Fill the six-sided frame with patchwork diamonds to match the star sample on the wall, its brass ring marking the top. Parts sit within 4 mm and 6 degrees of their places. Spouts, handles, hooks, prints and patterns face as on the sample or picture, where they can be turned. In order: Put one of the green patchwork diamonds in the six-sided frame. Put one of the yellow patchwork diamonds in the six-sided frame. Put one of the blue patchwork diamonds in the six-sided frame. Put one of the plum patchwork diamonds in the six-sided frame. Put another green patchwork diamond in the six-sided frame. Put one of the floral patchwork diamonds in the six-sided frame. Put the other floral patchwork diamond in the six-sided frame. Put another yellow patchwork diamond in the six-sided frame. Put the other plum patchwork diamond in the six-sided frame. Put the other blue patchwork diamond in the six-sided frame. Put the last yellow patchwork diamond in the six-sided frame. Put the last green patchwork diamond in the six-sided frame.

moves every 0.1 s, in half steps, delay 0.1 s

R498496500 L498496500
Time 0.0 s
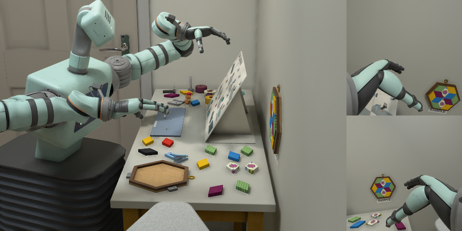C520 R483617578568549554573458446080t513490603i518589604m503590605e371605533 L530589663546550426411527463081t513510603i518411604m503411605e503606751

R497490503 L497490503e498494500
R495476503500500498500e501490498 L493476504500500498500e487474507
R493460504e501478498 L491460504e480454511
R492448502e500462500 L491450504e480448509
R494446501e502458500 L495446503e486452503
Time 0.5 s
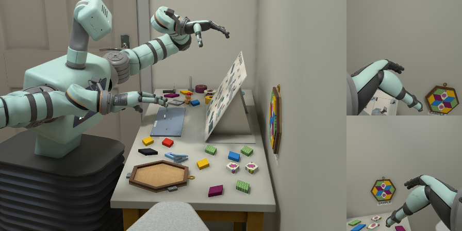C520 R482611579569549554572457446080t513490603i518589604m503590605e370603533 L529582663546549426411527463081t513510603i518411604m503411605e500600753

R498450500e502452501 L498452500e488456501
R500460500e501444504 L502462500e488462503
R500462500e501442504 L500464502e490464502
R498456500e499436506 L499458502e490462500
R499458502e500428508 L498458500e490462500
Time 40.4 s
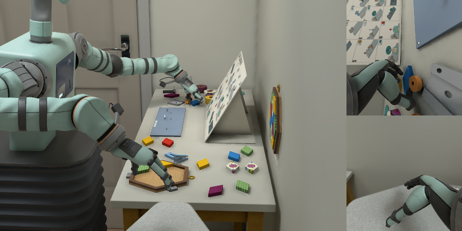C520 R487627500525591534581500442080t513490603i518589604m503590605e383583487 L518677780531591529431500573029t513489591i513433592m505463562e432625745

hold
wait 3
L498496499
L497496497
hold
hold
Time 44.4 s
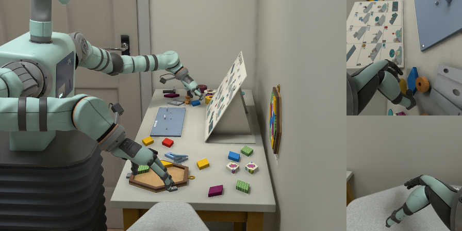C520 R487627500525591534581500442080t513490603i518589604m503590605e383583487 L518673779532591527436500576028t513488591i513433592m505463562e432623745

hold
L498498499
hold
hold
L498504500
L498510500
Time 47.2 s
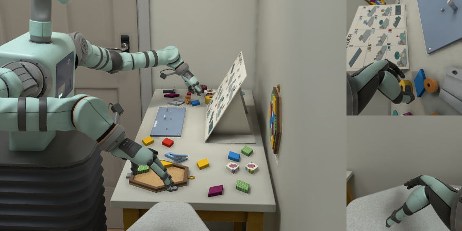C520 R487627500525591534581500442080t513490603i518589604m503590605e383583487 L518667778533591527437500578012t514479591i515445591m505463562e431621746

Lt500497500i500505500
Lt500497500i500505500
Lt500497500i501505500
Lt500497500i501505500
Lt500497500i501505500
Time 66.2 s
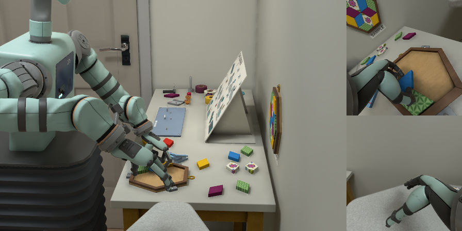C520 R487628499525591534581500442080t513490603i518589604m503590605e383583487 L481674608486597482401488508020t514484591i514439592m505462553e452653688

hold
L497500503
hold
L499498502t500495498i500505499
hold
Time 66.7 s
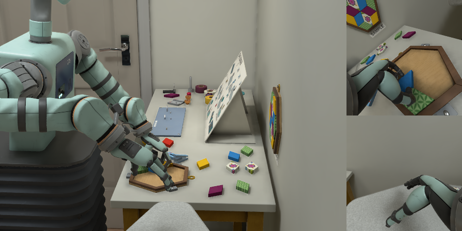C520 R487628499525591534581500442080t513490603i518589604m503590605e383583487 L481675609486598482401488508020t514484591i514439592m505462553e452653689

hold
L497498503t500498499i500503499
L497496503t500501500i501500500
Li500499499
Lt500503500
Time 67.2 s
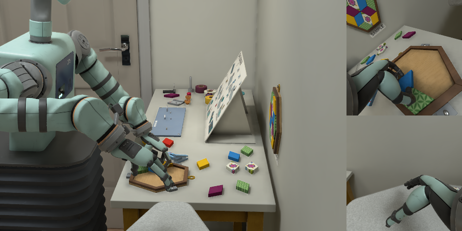C520 R487628499525591534581500442080t513490603i518589604m503590605e383583487 L481675609486598483401488508021t514484591i514439592m505462553e452653689

Lt499503500i499496500m500500501
Lm500501505
Li499497500m500500505
L499488502t499502500i500496500m500500505
L499476502t499502500i500497500m500500505
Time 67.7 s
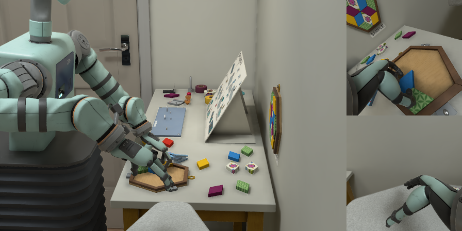C520 R487628499525591534581500442080t513490603i518589604m503590605e383583487 L481674609486597483401488508026t513487591i513435591m505463557e452654689

L504472507500498500500
L510470516500494498500t501501500m500500503e509494502
L520464532498490499500
L531462552498484499500
L538466573498476499500
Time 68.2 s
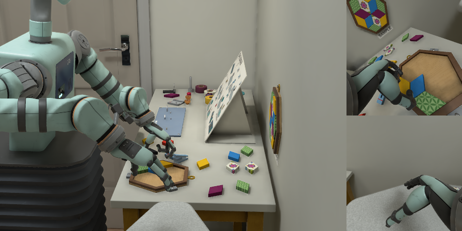C520 R487628499525591534581500442080t513490603i518589604m503590605e383583487 L485666614488597481401488502029t513489591i513432591m505463562e453653689

L542474589498470499500
L542480597498468499500e486494555
L540482599497466497500e487492559
L540486599497466497500
L538488600497466497500
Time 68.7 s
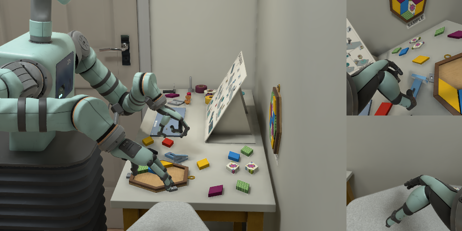C520 R487628499525591534581500442080t513490603i518589604m503590605e383583487 L496660639496597475404489474029t513489591i513432591m505463562e450651703

L536488598497466497500
L534490599499466496500
L531492602499466496500
L529494604499466496500
L527496605499464494500
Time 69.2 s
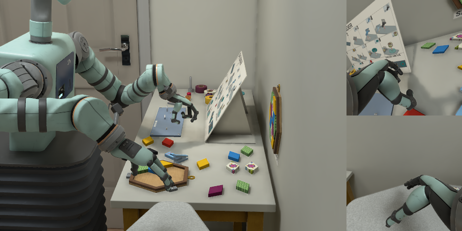C520 R487628499525591534581500442080t513490603i518589604m503590605e383583487 L506658667508596473417491445029t513489591i513432591m505463562e443649717

L523496604499464494500e473482541
L518496603499466496500
L515498605499466496500
L511500606501464494500
L507500605501464494500
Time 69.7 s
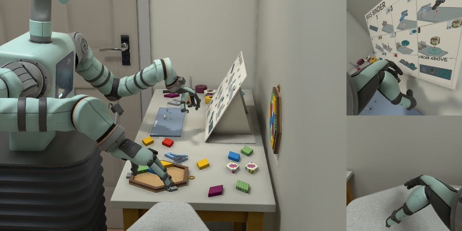C520 R487628499525591534581500442080t513490603i518589604m503590605e383583487 L512658696520595476440492420029t513489591i513432591m505463562e435644728

L502502604501464496500
L499502605501464496500
L497504606501464496500e473486525
L492504605503464495500
L488506604503464495500
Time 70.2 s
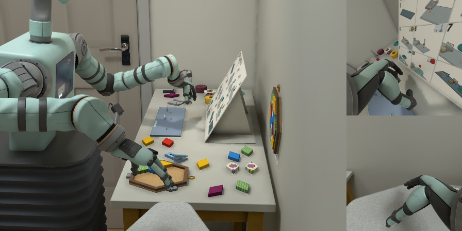C520 R487627499525591534581500442080t513490603i518589604m503590605e383583487 L513659726531594485470495405029t513489591i513432591m505463562e426641735

L484506605501466496500
L482508603503466495500
L479508602503466495500e481488515
L475508601503466495500e483486514
L473510601503466495500e486490512
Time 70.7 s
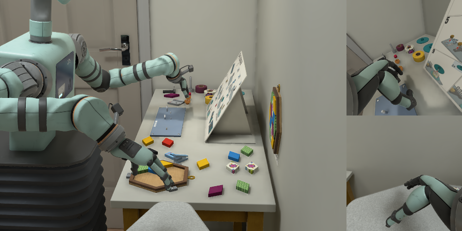C520 R487627500525591534581500442080t513490603i518589604m503590605e383583487 L508661755539592498503496400029t513489591i513432591m505463562e420638740

L470512600503466497500e490492509
L468512598503466497500e494490508
L468512598505466497500e498488509
L468514596505468497500
L466514597503468497500
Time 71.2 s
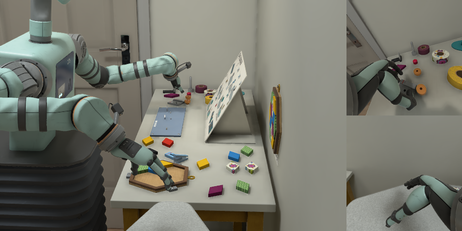C520 R487627500525591534581500442080t513490603i518589604m503590605e383583487 L500665784540591513534498406029t513489591i513432591m505463562e417635743

L465516593503468497500
L470520579505472497500
L474524564504478499500
L481522540502486500500
L488516519502494500500
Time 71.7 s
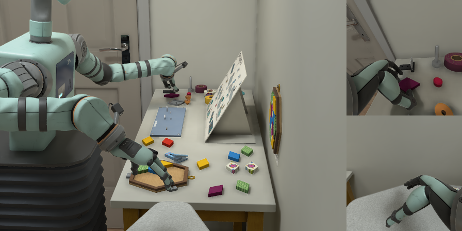C520 R487627500525591534581500442080t513490603i518589604m503590605e383583487 L492671806537589525557499418029t513489591i513432591m505463562e421632744

L494508508502498500500
L496502501
hold
hold
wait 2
L500496498
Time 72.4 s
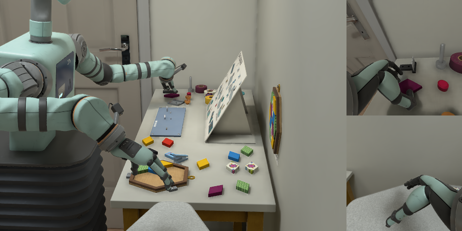C520 R487627500525591534581500442080t513490603i518589604m503590605e383583487 L490673808537589526558500419029t513489591i513432591m505463562e421633744

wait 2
L500506498e500496502
L500516498
L498516500
L498512499
L498506499
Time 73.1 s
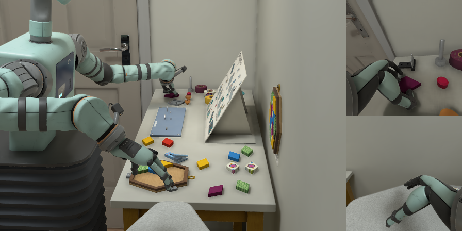C520 R487627500525591534581500442080t513490603i518589604m503590605e383583487 L491676808537589526558500419029t513489591i513432591m505463562e421633743

hold
L498498500
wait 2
Lt500497500i500503500
Lt500494500i500505500
Li500505500
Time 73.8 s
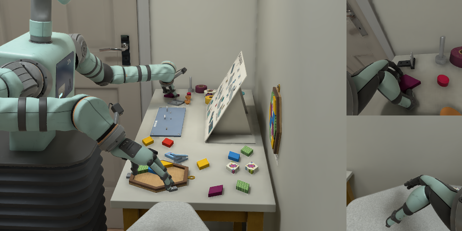C520 R487627500525591534581500442080t513490603i518589604m503590605e383583487 L491677808537589526558500418027t513488591i513434592m505463562e421633743

Li500505500
Li500505500
Lt500502500i500501500
Lt500500499i500502499m500500498
Lt500498499i500502499m500500497
L498496500t500496499i500504499
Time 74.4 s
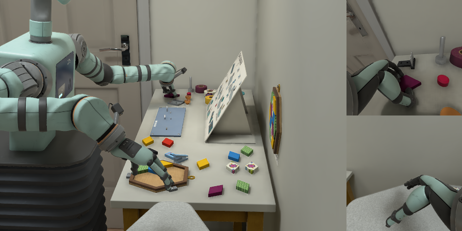C520 R487627500525591534581500442080t513490603i518589604m503590605e383583487 L491677808537589526558500418021t513485591i514439591m505463561e421633743

L498484499t500496499m500500497
L498472499t501496499i501505499
L498462500m500500497
L500456498t500498499i500503499
L502460491500502500500
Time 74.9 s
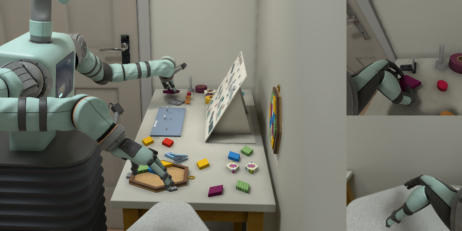C520 R487627500525591534581500442080t513490603i518589604m503590605e383583487 L491671808537589526558500418020t514484591i514439592m505463557e421632744

L508468482500506500500
L514472464500512500500m500500501
L521472441498518499500e485506499
L524474422498524499500e483508498
L527480409498530499500i501504499e484514494
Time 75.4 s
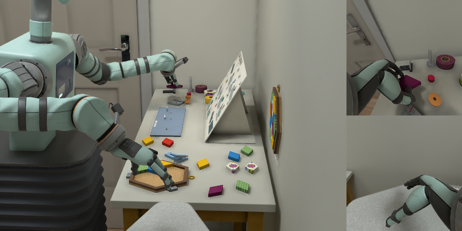C520 R487627500525591534581500442080t513490603i518589604m503590605e383583487 L495663797540589521548499412020t514483590i514439592m505463557e418632744

L528484403498532499500i501505499m500500499e490516492
L528488403498532500500t499497499e494516491
L528490403496532501500i501506498m500500498e500514490
L528490401496532499500t500496499m500500498e502512491
L525490399496534499500m500500498
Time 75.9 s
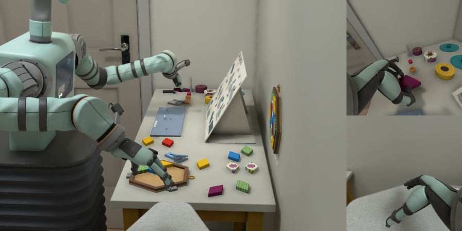C520 R487627500525591534581500442080t513490603i518589604m503590605e383583487 L504659770544589507520498402020t514483591i514439592m505463556e416636742

L523490400496534499500m500499498
L521492398496534499500
L519496399496534499500e512508491
L517496399496534501500e515506492
L514494398496534501500e520508489
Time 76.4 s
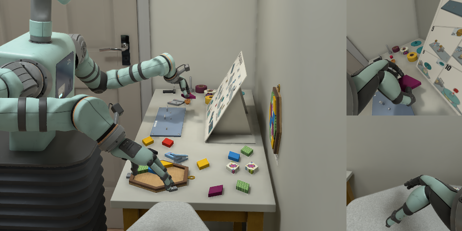C520 R487627500525591534581500441080t513490603i518589604m503590605e383583487 L510658741544589491489495401020t514483591i514439592m505462553e418640739

L513496398496534499500e520510487
L510498397496534499500e521510485
L506498396496534501500e523510484
L504498396496536501500
L500500397496536501500
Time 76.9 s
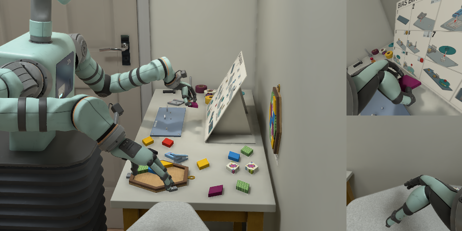C520 R487627499525591534581500441080t513490603i518589604m503590605e383583487 L513658712538589476458493409020t514483591i514439592m505462553e424642735

L496502396498536500500
L494502397496536501500
L492502397497534503500
L488502398497534503500e529508475
L484504399496536501500e527506475
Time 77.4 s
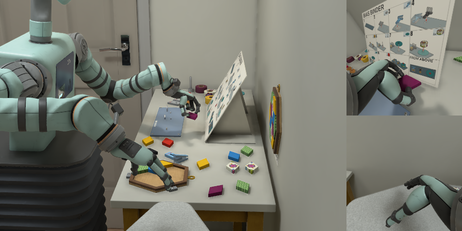C520 R487628499525591534581500441080t513490603i518589604m503590605e383583487 L512659683527589463431491428020t514483591i514439592m505462553e431647728

L482504399496536501500e528510471
L478506400499534502500e528512464
L476506401499534502500e528512462
L474506401497534503500e528512460
L472508402497534503500e527512459
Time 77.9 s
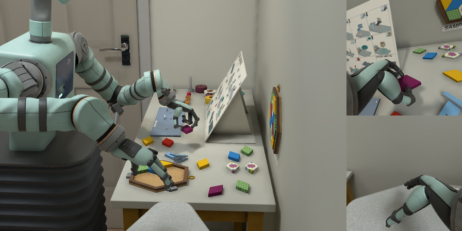C520 R487628499525591534581500441080t513490603i518589604m503590605e383583487 L506661654511589456411489455020t514483591i514439592m505462553e439649719

L470508402499534502500e527510457
L469508405499532502500e526508453
L466508403497532503500e523508451
L467510405497534503500e523506451
L467512407499532502500e523504449
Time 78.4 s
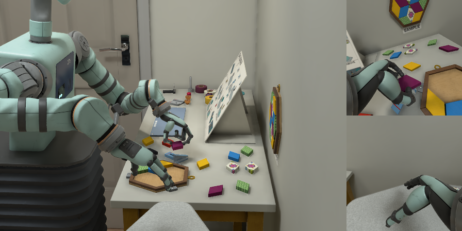C520 R487628499525591534581500441080t513490603i518589604m503590605e383583487 L498664626494588454402486485020t514483591i514439592m505462553e446652706

L469516421498528500500e516504455
L474518436498522500500e510504467
L482518459499514502500
L487514480500508500500
L492508494t500497499
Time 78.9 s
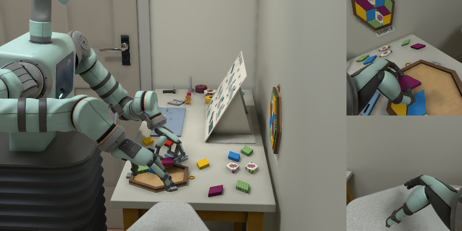C520 R487628499525591534581500442080t513490603i518589604m503590605e383583487 L491669608484588456401485506020t514483591i514439592m505462553e450653695

Lt500498500i500504499m500501501
L499498502498500500500t500499500m500501502
Lm500501503
Lt500498499
hold
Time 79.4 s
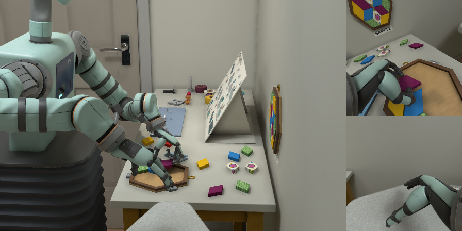C520 R487628499525591534581500442080t513490603i518589604m503590605e383583487 L491670608484588456401485507020t514484591i514440592m505463556e450654695

hold
hold
L499496504
hold
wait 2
L499502502
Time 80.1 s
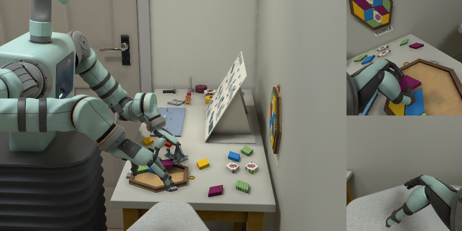C520 R487628499525591534581500442080t513490603i518589604m503590605e383583487 L491670608484588456401485507020t514484591i514439592m505463556e450654695

L499506502498500499500
L499508502
L497508503
L497508503
L499508502
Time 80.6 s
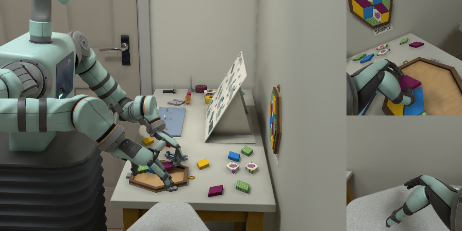C520 R487628499525591534581500442080t513490603i518589604m503590605e383583487 L491673608484588455401486507020t514484591i514439592m505463556e449654696

L499506502
L497504505
hold
L499500502
hold
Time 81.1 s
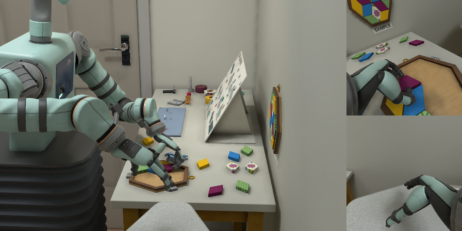C520 R487628499525591534581500442080t513490603i518589604m503590605e383583487 L490675608484588455401486507020t514484591i514439592m505463556e448655697

hold
L497496503i500502499m500500501
Lt500499500i500501500m500500501
Lt500501500i500499500m500500499
Lt500502500m500500499
Lt500503500i500498500
Lt499504500i499496500m500500501
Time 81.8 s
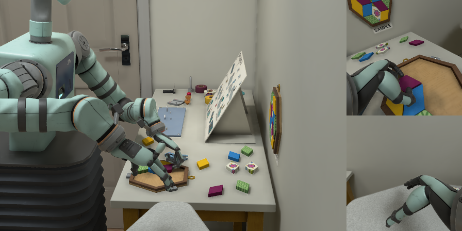C520 R487628499525591534581500442080t513490603i518589604m503590605e383583487 L490675609484588455401486507021t514485591i514439592m505463556e447655697

Lt499502500m500500504
L498496500i500497500m500500505
L496486501t499501500i500497500
L499476502m500500502
L510466508500498500500m500500501
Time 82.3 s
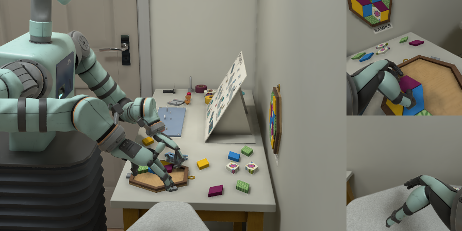C520 R487628499525591534581500442080t513490603i518589604m503590605e383583487 L490674608484588455401486507027t513488591i513434592m505463561e448655697

L522460515500494498500m500500501
L539468526499490496500
L557478533499484496500
L572486542501480496500
L579490547501478496500
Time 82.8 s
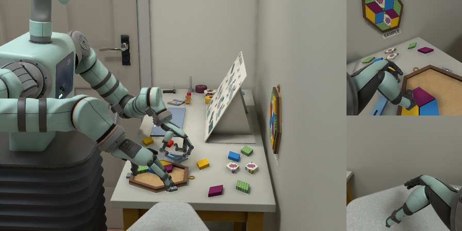C520 R487628499525591534581500442080t513490603i518589604m503590605e383583487 L499666614489588453401488499028t512489591i513433592m505463562e451652698

L583492548501478494500e521478511
L583494548501478494500e521478511
L582496548502476493500e519482504
L584500550502476493500
L583504548502478493500
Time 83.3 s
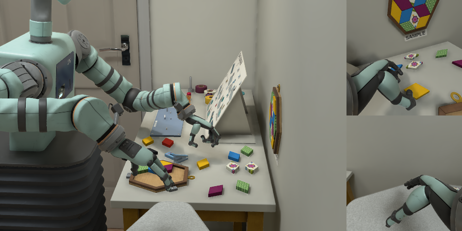C520 R487628499525591534581500441080t513490603i518589604m503590605e383583487 L523665627503589454403492478028t512489591i513433592m505463562e457647700

L583506548502478493500
L583508548502476493500
L581510546503476495500
L569512541503480495500
L558514535503484495500
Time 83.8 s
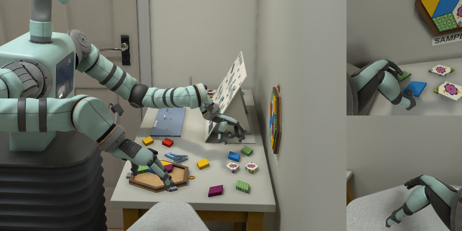C520 R487628499525591534581500441080t513490603i518589604m503590605e383583487 L547667640517589458410497457028t512489591i513433592m505463562e463641698

L541520525501488496500e516484488
L524524515501492498500
L510514508501496498500
hold
hold
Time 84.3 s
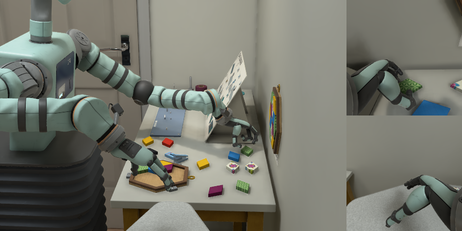C520 R487628499525591534581500441080t513490603i518589604m503590605e383583487 L558673646523589461414500449028t512489591i513433592m505463562e467638695

hold
hold
L498506500
L498514500
L498514500
L499512502
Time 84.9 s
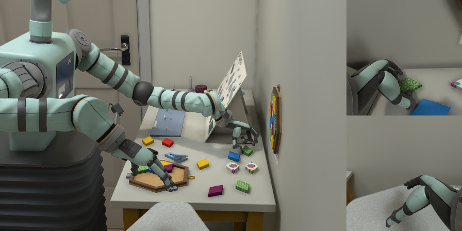C520 R487628499525591534581500442080t513490603i518589604m503590605e383583487 L558675646523589461414500448028t512489591i513433592m505463562e466639694

L499508502
hold
hold
L499498502
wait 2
Lt501497500i500503500
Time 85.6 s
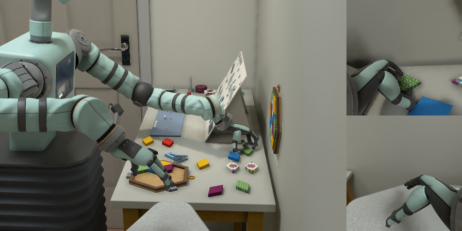C520 R487628499525591534581500442080t513490603i518589604m503590605e383583487 L558677646523589461414500448028t512489591i513433592m505463562e466639694

Lt501494499i500505500
Li500505500
L498496500i501505500
Lt501500500
Lt500501500i500502499
L499494502t500499500i500503499m500500497
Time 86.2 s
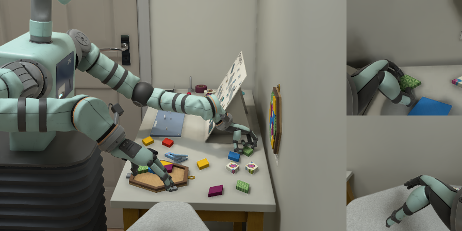C520 R487628499525591534581500442080t513490603i518589604m503590605e383583487 L558677646523589461414500448021t514484590i514439592m505463562e466639694

L499484502i500502499
L497472503t500495499i500504499
L492470500500504500500t500496499m500500497
L489474497500510500500t500497499i500503500
L484476492498518500500t500498499m500500498
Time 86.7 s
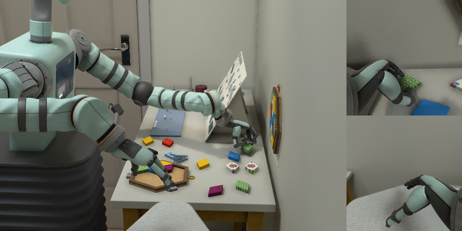C520 R487628499525591534581500442080t513490603i518589604m503590605e383583487 L558673646523589461414500450020t514484591i514439592m505463559e466639695

L476480487498526500500
L472484486500532500500
L472486484500534500500
L470490485498536500500t500498499i501504498
L470492485499538502500t500497499i501505498e502486526
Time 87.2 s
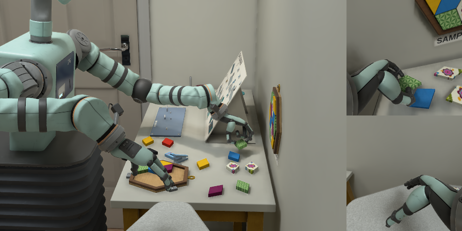C520 R487628499525591534581500442080t513490603i518589604m503590605e383583487 L551668641512589457404500473020t514483591i514439592m505463557e465638701

L472490484500538502500m500500499e506482523
L472490484500536500500t500496499i501506498m500500498
L472492484498536500500
L472494484499536502500m500500498
L472494484500538502500m500499498
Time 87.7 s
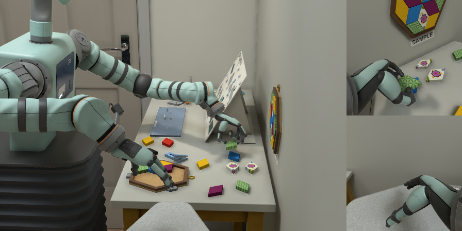C520 R487628499525591534581500442080t513490603i518589604m503590605e383583487 L543667636496589455400499508020t514483591i514439592m505463555e465635707

L473494484500538500500
L473494484498536500500
L472496484499536502500t500497499i501504499
L472496484500536502500t500498499i500503499m500500502
L473496484500536500500m500501503
